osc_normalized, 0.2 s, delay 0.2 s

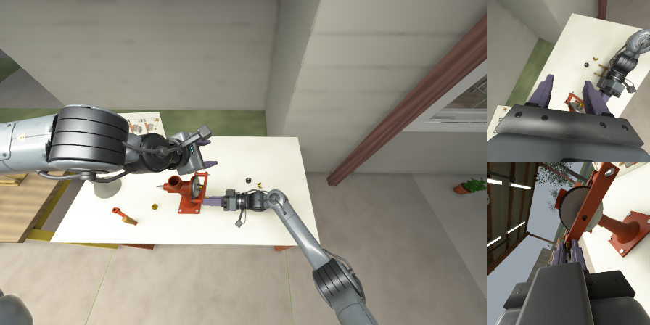R 405 209 190, -21 98 1, 56 12 -82, 14. L 480 182 428, 61 -22 -76, -74 -50 -45, 57. Base. Camera 227 15 831, 52 12 -85, 22 -98 0

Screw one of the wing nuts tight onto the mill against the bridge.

[0.000, 0.000, 0.000, -0.142, 0.640, 0.005, 0.99, 0.000, 0.000, 0.000, 0.000, 0.000, 0.000, -0.22, 0.000, 0.000, 0.000]
